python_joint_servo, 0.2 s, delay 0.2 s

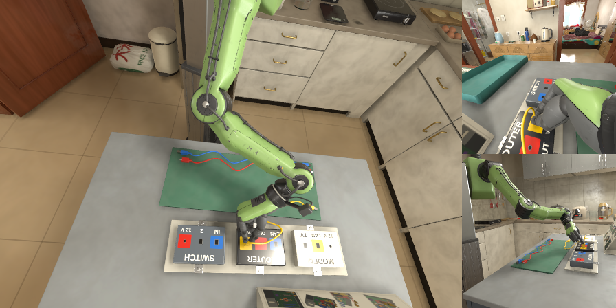R joints 1 45 79 -101 161, 329 -623 928, 24 -54 -80, -93 -37 -3, 0, tips 16 37 125, 17 51 126, 6 45 63, -10 43 56. Torso joints 828. Base. Camera 253 -754 1538, -11 50 -86, 91 40 12
arm.servo_j([0.016, 0.788, 1.376, -1.766, 2.819])
arm.gripper.move(0.000)
arm.move_thumb(0.016, 0.037, 0.125)
arm.move_index(0.017, 0.051, 0.126)
arm.move_middle(0.006, 0.045, 0.063)
arm.move_ring(-0.010, 0.043, 0.056)
torso.move(0.828)
base.move(0.000, 0.000, 0.000)

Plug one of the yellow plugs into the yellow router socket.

arm.servo_j([0.020, 0.776, 1.348, -1.737, 2.808])
arm.move_thumb(0.017, 0.063, 0.114)
arm.move_index(0.021, 0.026, 0.114)
arm.move_middle(0.006, 0.045, 0.064)
arm.move_ring(-0.010, 0.042, 0.057)
